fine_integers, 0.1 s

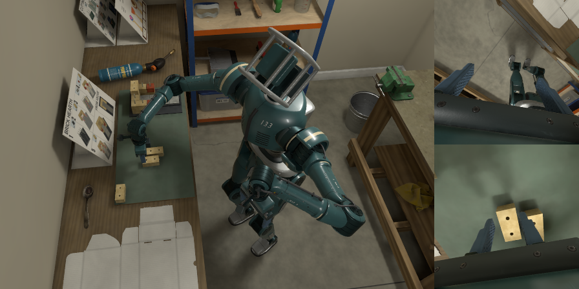R 501 -312 74, 1 0 -100, -41 -91 0, 44. L 353 297 377, 0 0 -100, 0 -100 0, 110. Base. Camera 777 664 1478, -35 -48 -80, -83 56 2
50050,-31159,7449,30695,-6646,105,4426,35341,29710,37672,31411,-1,-9,11000,0,0,0

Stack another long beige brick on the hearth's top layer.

50083,-31195,4735,30623,-6633,94,4426,35346,29696,37652,31410,-7,-14,11000,-1,-17,-2
